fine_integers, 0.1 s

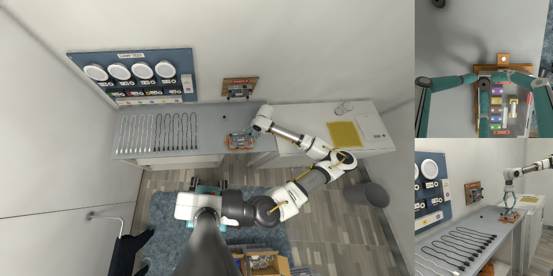R 525 -259 56, 0 1 -100, -93 37 0, 26, tips 0 -19 199, 17 10 200, -16 10 199. Base. Camera 106 4 1043, 34 4 -94, 10 -99 0
52456,-25851,5623,-17626,25960,83,2584,0,-1919,19917,1704,1007,19976,-1637,959,19939,0,0,0

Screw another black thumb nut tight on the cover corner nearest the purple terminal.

52514,-25840,5660,-25320,18618,5,2290,0,-1719,19917,1405,807,19976,-1437,859,19939,0,-4,-1
